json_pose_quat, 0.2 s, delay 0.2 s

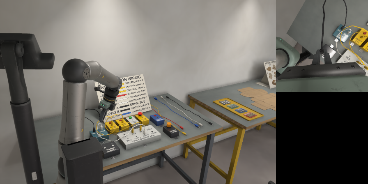R 329 -243 230, 16 29 -94, 65 -75 -12, 12. Base. Camera -748 166 882, 79 -47 -39, -50 -87 3
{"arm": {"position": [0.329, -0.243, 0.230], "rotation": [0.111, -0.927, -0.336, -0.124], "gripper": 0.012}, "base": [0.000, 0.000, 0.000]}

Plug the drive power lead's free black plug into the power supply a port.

{"arm": {"position": [0.322, -0.256, 0.163], "rotation": [0.123, -0.884, -0.356, -0.278], "gripper": 0.000}}
